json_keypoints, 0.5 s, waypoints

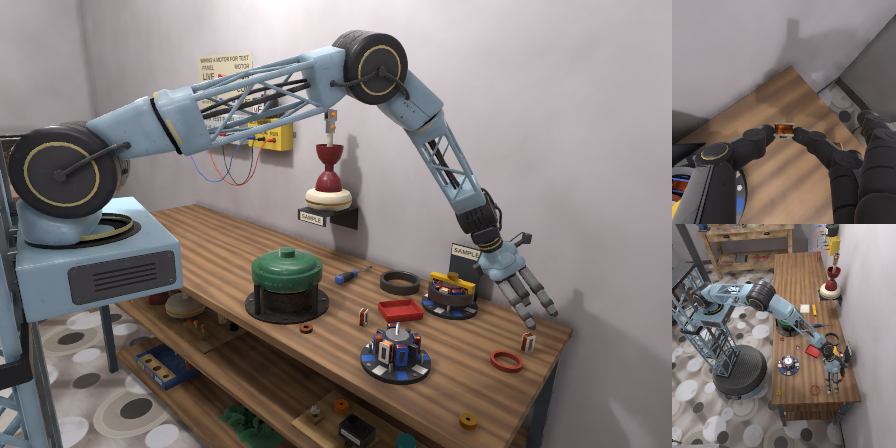R 987 -239 99, 49 -23 -84, -45 -89 -2, 20, tips 0 -23 175, 30 102 173, 0 20 177, -30 101 173. Base. Camera 12 -741 583, 57 77 -29, 81 -59 3
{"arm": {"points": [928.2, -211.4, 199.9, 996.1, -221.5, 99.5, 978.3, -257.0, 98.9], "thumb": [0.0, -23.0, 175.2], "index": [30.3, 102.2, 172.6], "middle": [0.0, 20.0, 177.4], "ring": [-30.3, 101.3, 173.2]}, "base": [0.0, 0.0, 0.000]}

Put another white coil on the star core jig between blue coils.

{"arm": {"points": [844.9, -147.6, 228.1, 894.2, -172.1, 120.8, 878.2, -190.5, 120.4], "thumb": [0.0, -6.4, 169.0], "index": [30.3, 94.4, 175.9], "middle": [0.0, -5.0, 167.3], "ring": [-30.3, 94.7, 175.9]}}
